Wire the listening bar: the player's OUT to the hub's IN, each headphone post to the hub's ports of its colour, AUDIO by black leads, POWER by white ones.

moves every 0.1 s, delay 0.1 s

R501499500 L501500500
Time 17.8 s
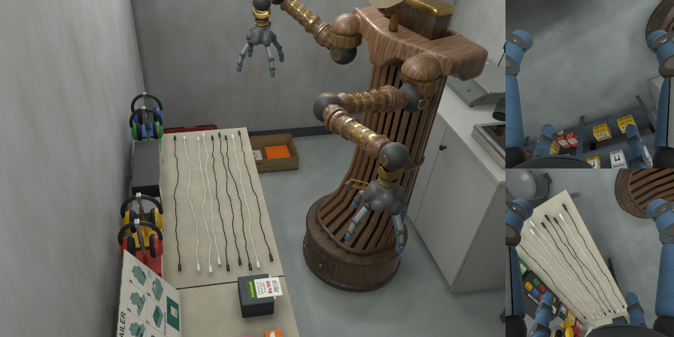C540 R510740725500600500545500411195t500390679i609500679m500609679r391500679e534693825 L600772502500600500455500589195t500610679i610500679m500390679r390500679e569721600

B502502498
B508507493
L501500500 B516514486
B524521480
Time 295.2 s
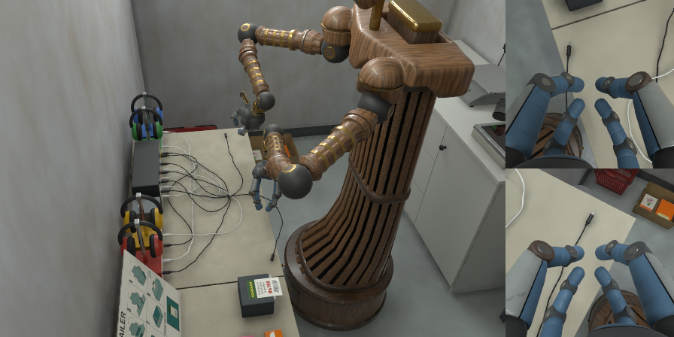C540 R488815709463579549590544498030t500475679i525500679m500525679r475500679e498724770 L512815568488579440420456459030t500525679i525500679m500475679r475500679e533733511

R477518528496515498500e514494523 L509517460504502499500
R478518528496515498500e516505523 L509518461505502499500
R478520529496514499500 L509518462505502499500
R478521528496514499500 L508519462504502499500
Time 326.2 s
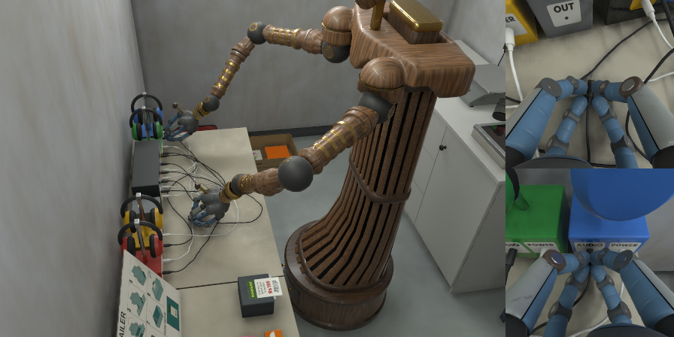C540 R395836719421560488531557576005t500488680i513500679m500513679r487500679e509728784 L441844581431572507457451576015t500517679i517500679m501483678r483501678e533725510

L501503499t500499499i499500499m498500500r500499500
L501503499t500495497i493500496m498506497r506498497
Lt500491495i487500493m498511493r512498493
L500500499t500489495i485500492m498514492r515497492
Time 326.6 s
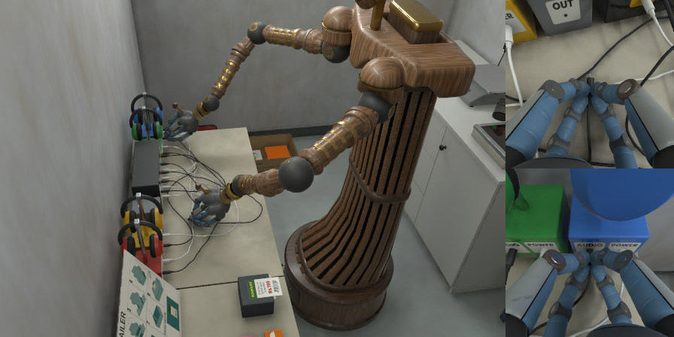C540 R395837719421560488531557576005t500488680i513500679m500513679r487500679e509728784 L442845581431572508458451576008t500514678i513500678m502486678r486503678e533725510

L500494499
Rm481464471 L501488499500499500500t500494497i490499495m498511494r511498494
L506480499500493500500
L511475499500488500500t500497498i493500496m497509496r509498495
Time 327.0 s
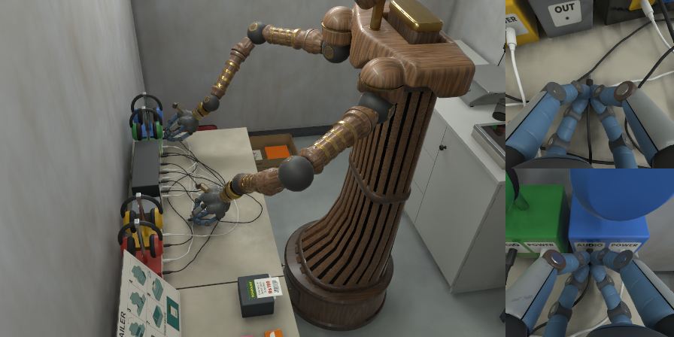C540 R395837719421560488532557576005t500488680i513500679m500513679r487500679e509728784 L442842581431572507457451576002t500509677i509500677m503487677r488502677e533723510

L508483500500491500500t500496497i492500495m497510495
L503494500500496500500t500494497i490500495m497512494r511498494
Rm480463471 Lt500495497i491501495m497510494r510498494
Rr538521468 Lt500494496i490500494m498511493r512498493
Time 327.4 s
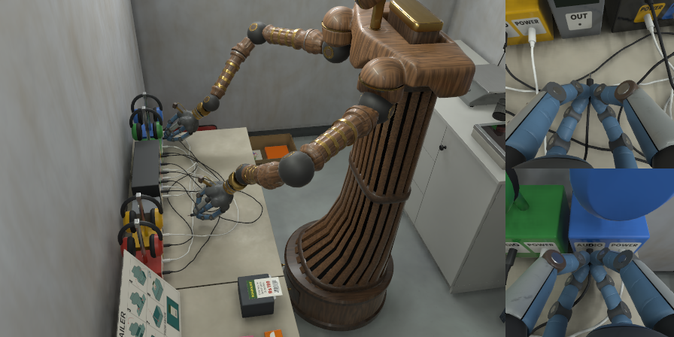C540 R395837719421560488531557576005t500488680i513500679m500513679r487499679e509728784 L445835581431572499448451570004t500511677i510500677m502487678r487502678e533720510

Lt500494497i491501495m498510495r511498494
L494493499500499502500t500495497i492501495m498509495r510498495
L483481499500496505500t500494497i491501495m498511495r511498494e498501502
L473480498499494507500t500495497i492501495m498509495r510498494e495506505
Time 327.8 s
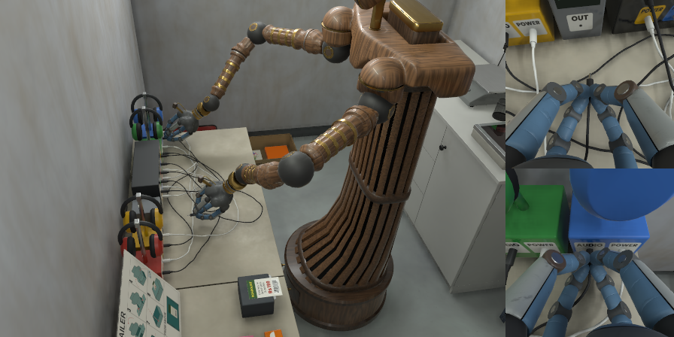C540 R395836719421560488532557576005t500488680i513500679m500513679r487500679e509728784 L444834581430571499448450570004t500511678i510499677m502487678r487502678e533720510

L468492497499494508500t500498499i496500498m498506497r506498497e491516510
L467508496499495508500t500496498i494501497m498507496r508498496
L469521496499495508500i492501496m498509495r510498495
L479522497499496506500t500494497i491501495m498510494r511497494
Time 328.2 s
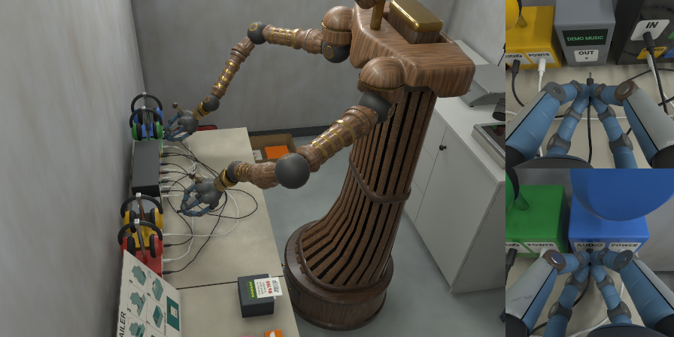C540 R395837719421560488532557576005t500488680i513500679m500513679r487500679e509728784 L432829580424564492448446566004t500511678i510499678m502487678r487503678e530725513

L492512499t500493496i489500494m498512493r513498493
Rr538521468 L499502499t500492496i488501493m498513493r514498492
Rm480463470r538521468 L501500499500500501500t500493496i489501494m498512494r513498493
Rr538521468 Lt500496498i494500496m498507496r508498496
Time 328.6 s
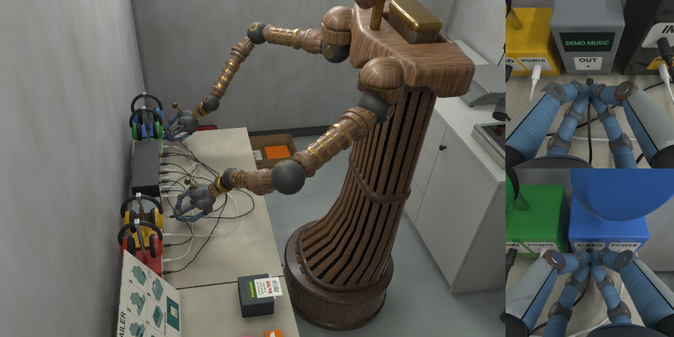C540 R395836719421560488532557576005t500488680i513500679m500513679r487500679e509728784 L425836578420559488449443564004t500511678i510500678m502487678r487502678e528733517

Rr538521469 Lt500497499i495500498m498506497r507498497
Lt500497498i494500497
L500500500t500496498m498508496r509498496
Rr538522469 Lt500501500i501500500m498502500r502497499
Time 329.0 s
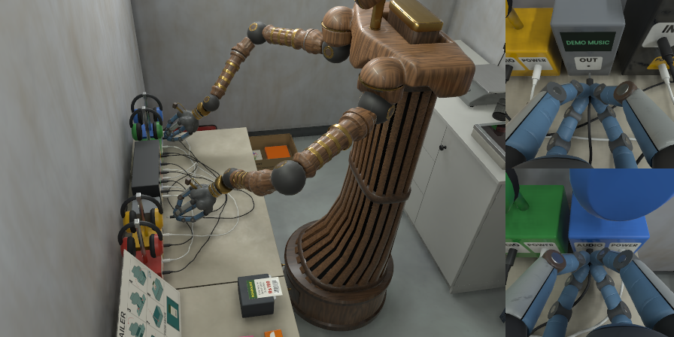C540 R395836719421560488532557576005t500488680i513500679m500513679r487500679e509728784 L425836578420559488449443564005t500511678i511500678m502486679r486502679e528734516

L497500499m498503500r503497499
L491500497r503497499
L489501496m497504499r504497499
L492503497t500499500i499500500m497505498r505497498
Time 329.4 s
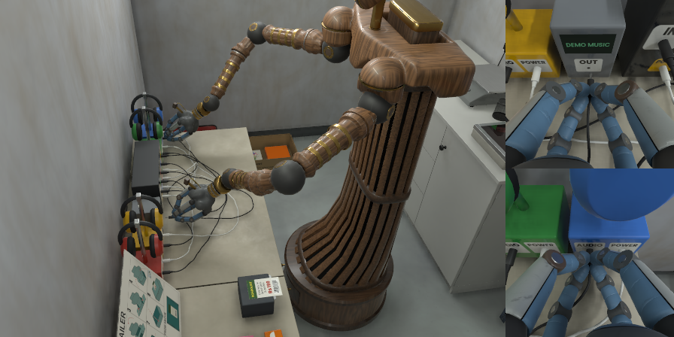C540 R395836719421560488532557576005t500488680i513500679m500513679r487500679e509728784 L424836578420559488449443564007t500513679i512500679m501485680r485501680e528734517

L495504499r506496498
Lm497506497r506496497
L498499499r507497497
L497497498m497507496r507497496
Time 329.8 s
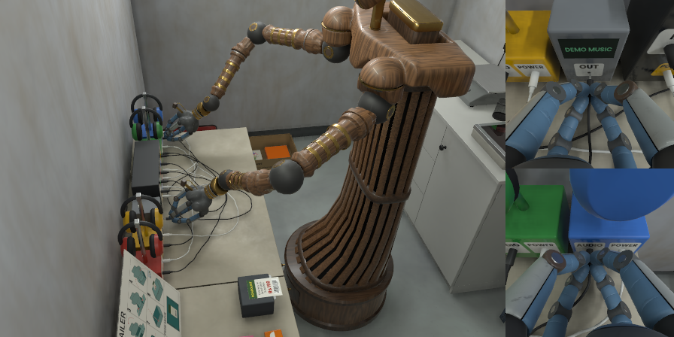C540 R395836719421560488532557576005t500488680i513500679m500513679r487500679e509728784 L420837578420559488449443564007t500512679i512500679m501485681r485501681e527734518

L496497498m497508496r508497496
L496499498
Lm497509496r509496496
L496500498m497509495r509496495
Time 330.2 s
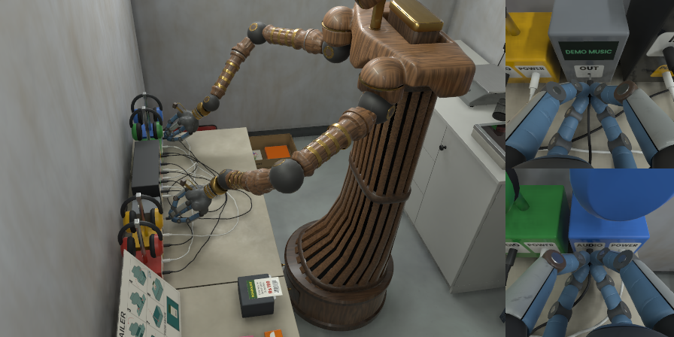C540 R395836719421560488531557576005t500488680i513500679m500513679r487500679e509728784 L420837577420559488449443564007t500512679i512499679m501486680r486501680e527734518

Lm497510495r510496495
hold
Lm496511495r510497495
L498500498m496511494r511496494
Rm480463469 L501500499
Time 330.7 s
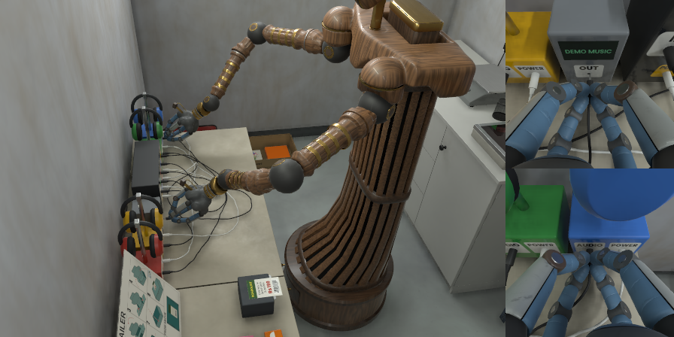C540 R395836719421560488531557576005t500488680i513500679m500513679r487500679e509728784 L420837578420559488449443564007t500512679i512499679m501486680r486500680e527734518

L502499499m496512494r512496494
L502499498m495512494r512496494
Rr538523469 Lm495512493r512495493
hold
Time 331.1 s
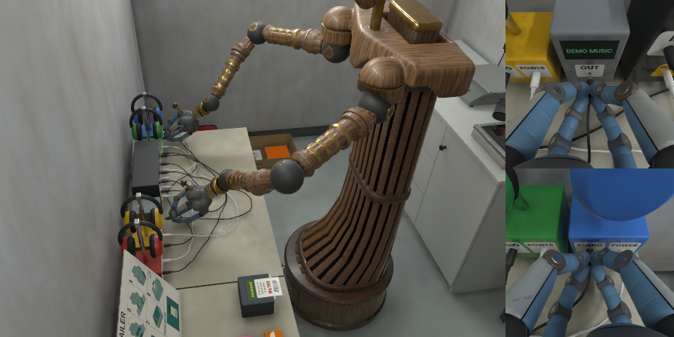C540 R395837719421560488532557576005t500488680i513500679m500513679r487500679e509728784 L421837577420559488449443564006t500512679i513500679m501487680r487501680e527734518

hold
Lm494512493r512494493
Rm479463470
L499500499r513493493
L497500499m493512492
L497499499r513493492
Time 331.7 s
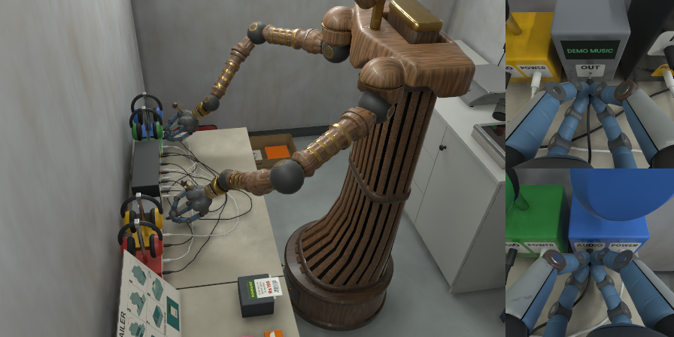C540 R395836719421560488531557576005t500488680i513500679m500513679r487500679e509728784 L421836577420559488449443564006t500513679i513500679m502487679r487502679e527734518

L497499499m492513492
hold
Lr514492492
Lm492514492
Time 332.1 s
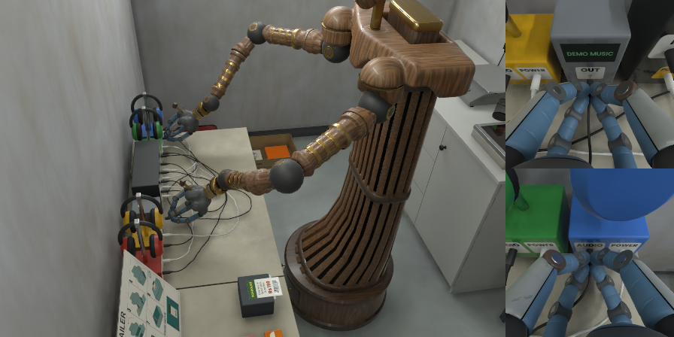C540 R395836719421560488531557576005t500488680i513500679m500513679r487500679e509728784 L420836577420559488449443564006t500512679i513500679m501487679r487501679e527734518

hold
Rr537523469 Lm491514492
L497500499
Rr537523469 L495500499m491515492r515491492
Rr537523469 L493499499r515491491
Rr537523470 L491499497r516491491
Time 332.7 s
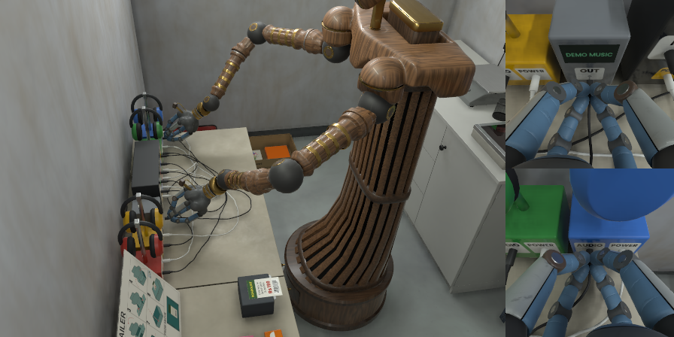C540 R395836719421560488531557576005t500488680i513500679m500513679r487500679e509728784 L419836577420559488449443564006t500512679i513500679m501487679r486501680e526734518

Rm479463471 L491500497
L490499497m491516491
L489499496m491517491r517492490
L487499495
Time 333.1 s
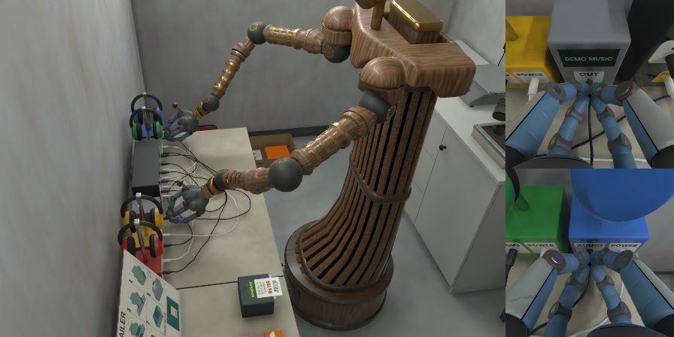C540 R395836719421560488531557576006t500488680i513500679m500513679r486500679e509728784 L417836577420559489449443564007t500512679i513500679m500486680r486500680e526733519

L490500496m491517490r518491489
L490499496m491518490
Lr519491489
Rm480463470
Lt500500499i500501500
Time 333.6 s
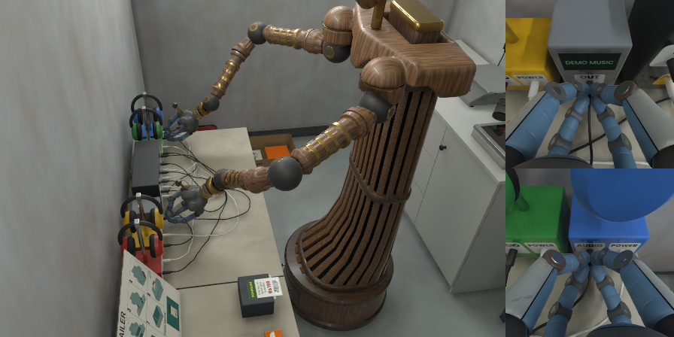C540 R395836719421560488531557576006t500488680i513500679m500513679r486500679e509728783 L416836577421560489448444564007t500512679i513500679m500486680r486500680e525733520

R492499499t500495499i505500499m479469471r532523471 L492500497t500506500i506500500m492512490r513491490
R495499500t500489499i510500499m479476473r525524473 L495500498t500511500i511500500m492505491r506491490
R498499500t500486500i514500500m478483476r518524475 L498500498t500514500i514500500m492499491r500491490
R501499500m478486480r515524479 L501499499m492497493r498492492
R504499501m479487484r513522483 L504498499t500505500m493496496r497492495
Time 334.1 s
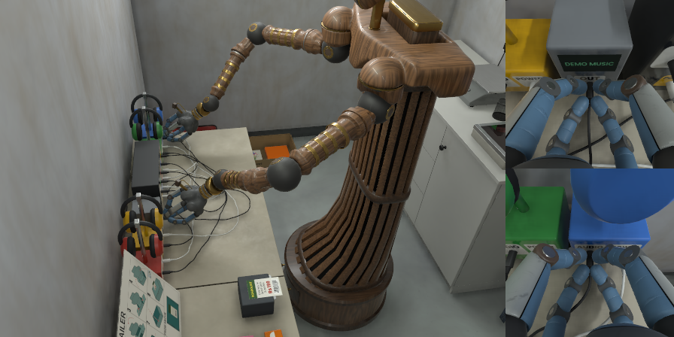C540 R394836718421560488531557576018t500478679i520500678m498516675r485502676e509729784 L415837576420559488448443564019t500522679i521500679m498484675r484499675e525733520

R506498501t500496501m481487487r513521486 Lm495496499r497494498
R507495501t500495501m481488489r512520488 L505495500t500502501m496496501r497496501
R507492501m482489490r511520489 L505492500m497496502r497497502
R508488501t500497501m483489492r511519491e501494502 L505486500m501496503r497497503
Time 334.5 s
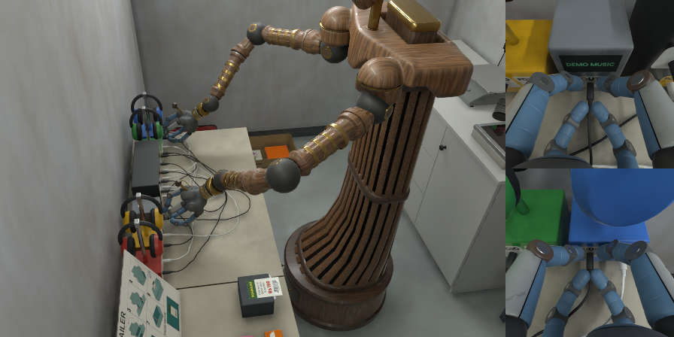C540 R394836718420559488530557576025t500475678i526500679m495519673r481507673e510729785 L416836576420559488449443564029t500527679i527500679m494479673r478494672e526733519

R510482501m483489492r511517492 L506480500m503496503r497503504
R517474501500501500500t500501500m488488493r511514493 L511476501500499501500m506497504r497507505
R527465501500502501500m492486492r513510492 L517473503500498501500m505498503r498508503
R533461495500503501500m502493498r507499498 L522471502500498502500m504499502
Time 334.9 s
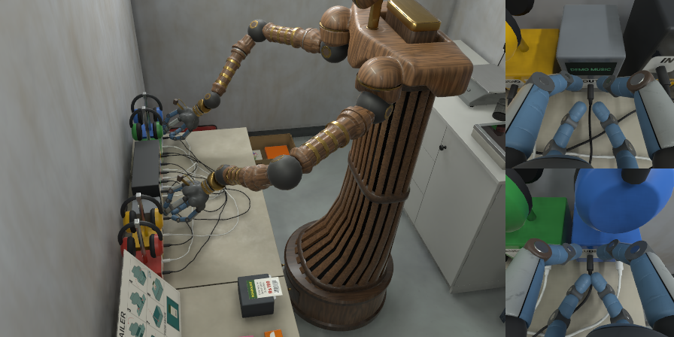C540 R397829719419558488530558576034t500471679i527500679m486525676r476518675e512725788 L418829577420558488449443564035t500528679i527500679m496473677r474495677e527727516

R532470484500503501500m509500502r499490503 L525474499500497502500m502500501
R531477474500502501500m510503503r497488504 L525478497500497502500
R531480471500502502500m508504502r495490503 L525481497500497502500
R532480470500503502500m505503501r496491502 L527481496499497502500
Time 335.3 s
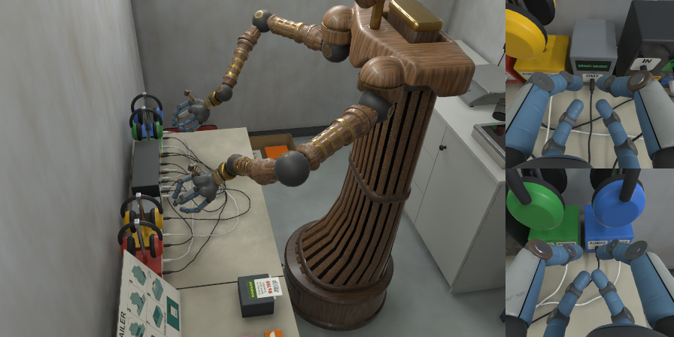C540 R411815713418556491532559574032t500472679i527500679m495524677r476509677e515716792 L429817577419556485448441562036t500528679i527500679m500472679r473500678e531721512

R533480470500503502500 L529480497499497502500
R533481470500503502500 L530479496500497502500
R533482469500503502500 L530480496500497502500
R532482468500503502500 L530481495499497502500
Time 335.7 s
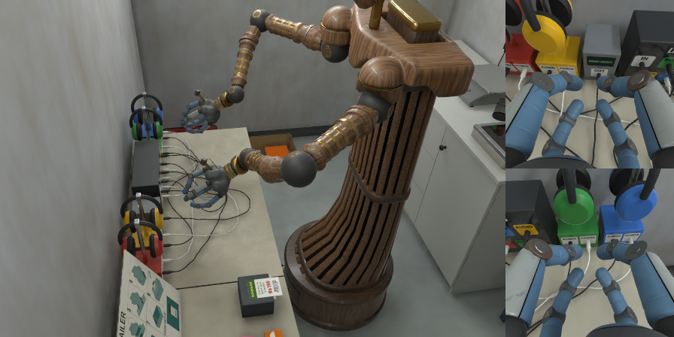C540 R424807701416554494533560573035t500472679i527500679m500527679r473500679e513715789 L441808575418554481447440560036t500528679i527500679m500472679r473500678e536717507

R532482468500503502500e484510481 L529482496499497502500
R532483468500503502500e483513479 L529481496499497502500
R532483468500503502500 L529481496499497502500
R524487477500502502500 L522486497
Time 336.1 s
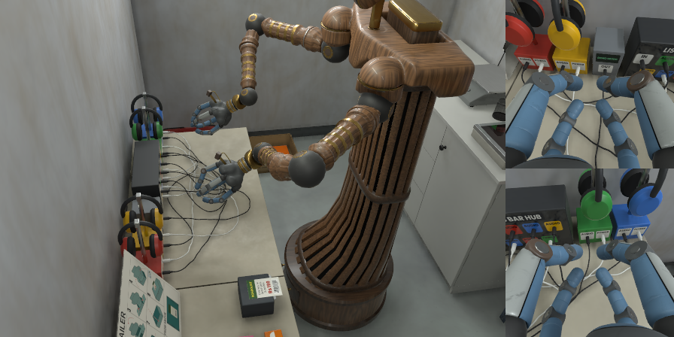C540 R438799687414551498535561571035t500472679i527500679m500527679r473500679e506718782 L454800573417551478447439559036t500528679i527500679m500472679r473500678e541713502

R511494490 L510494499500499501500
R502499498
hold
hold
